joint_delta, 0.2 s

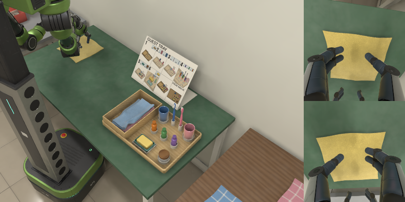R joints -42 28 66 -34 -72 -119, 559 138 95, -1 0 -100, -97 24 1, 51, tips 0 -35 146, 12 34 147, -12 34 147. L joints 12 12 89 18 -65 152, 599 303 95, 0 0 -100, 97 -24 0, 51, tips 0 35 146, 12 -34 147, -12 -34 147. Torso joints 687. Base. Camera -697 -1157 1312, 60 35 -72, 51 -86 0

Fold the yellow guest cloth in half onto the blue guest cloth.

R500506433487552538501i500500500m500500500 L501499444511556477501t500501500i500500500m500500500 B500500500
